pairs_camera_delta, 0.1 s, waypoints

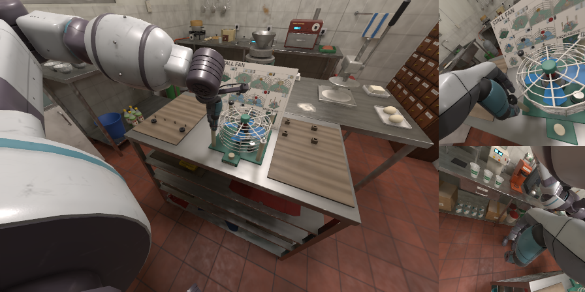R 637 194 101, 0 71 70, -76 45 -46, 36, tips 21 30 153, 30 86 155, 6 86 155. L -22 -97 591, 0 71 70, 9 70 -71, 36, tips 22 -29 154, 30 -86 155, 6 -86 155. Base. Head 45 45. Camera 494, 0 -71 -70

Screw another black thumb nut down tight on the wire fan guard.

R: position x=+0 y=-1 z=+0 rotation rx=-0.2 ry=+0.1 rz=+0.7 grip=+1 thumb thumb_x=-1 thumb_y=+0 thumb_z=+0 index index_x=+0 index_y=+0 index_z=+0 middle middle_x=+0 middle_y=+0 middle_z=+0 | L: position x=+0 y=-3 z=+0 rotation rx=+0.6 ry=-28.2 rz=-27.6 grip=-1 thumb thumb_x=+0 thumb_y=+0 thumb_z=+0 index index_x=+0 index_y=+0 index_z=+0 middle middle_x=+0 middle_y=+0 middle_z=+0 | base forward=+0 left=+0 turn_left=+0.0 | head pan=-0.1 tilt=+0.0
